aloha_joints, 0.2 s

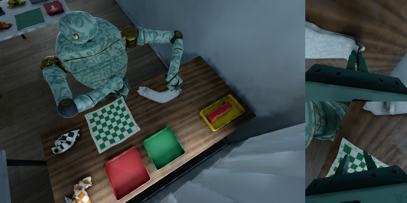R joints 108 3 -108 119 -117 84 -43, 309 31 98, -1 0 -100, 71 70 0, 44. L joints 83 72 -92 113 95 -107 79, 428 440 53, 0 36 -93, -1 93 36, 7. Torso joints 256. Base. Camera 814 -3 1005, -37 21 -91, 50 87 0
[1.442, 1.265, -1.610, 1.971, 1.663, -1.869, 1.384, 0.07, 1.882, 0.045, -1.889, 2.074, -2.036, 1.463, -0.757, 0.40, 0.256, 0.000, 0.000, 0.000]

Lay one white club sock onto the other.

[1.465, 1.186, -1.658, 1.999, 1.682, -2.047, 1.587, 0.05, 1.881, 0.046, -1.889, 2.074, -2.036, 1.462, -0.757, 0.39, 0.256, 0.000, 0.000, 0.000]
